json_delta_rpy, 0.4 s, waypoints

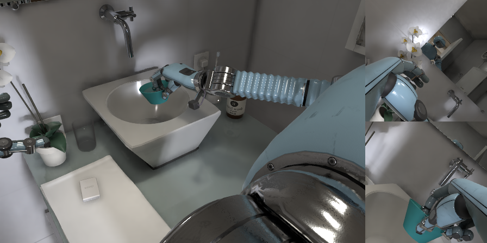R 696 -182 245, 35 3 -94, 91 21 34, 0, tips 19 80 126, 24 97 124, 6 94 121, -9 63 72, -20 61 63. L 483 238 435, 20 -98 -6, -97 -19 -13, 108, tips 16 -23 126, 25 -155 127, 7 -155 127, -11 -156 122, -28 -156 103. Camera -19 269 753, 65 -48 -59, -58 -81 2

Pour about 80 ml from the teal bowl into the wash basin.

{"right": {"position": {"x": 0.0, "y": -0.7, "z": 2.6}, "rotation": {"roll": -2.0, "pitch": 11.1, "yaw": 0.2}, "thumb": {"thumb_x": 2.2, "thumb_y": 18.3, "thumb_z": -7.8}, "index": {"index_x": -1.2, "index_y": -10.4, "index_z": -4.1}, "middle": {"middle_x": -0.1, "middle_y": -8.8, "middle_z": -4.8}, "ring": {"ring_x": -0.3, "ring_y": 1.0, "ring_z": 0.0}, "little": {"little_x": 0.8, "little_y": 0.0, "little_z": 0.0}}, "left": {"position": {"x": -0.2, "y": 0.1, "z": 0.1}, "rotation": {"roll": 0.1, "pitch": 0.0, "yaw": 0.0}}}
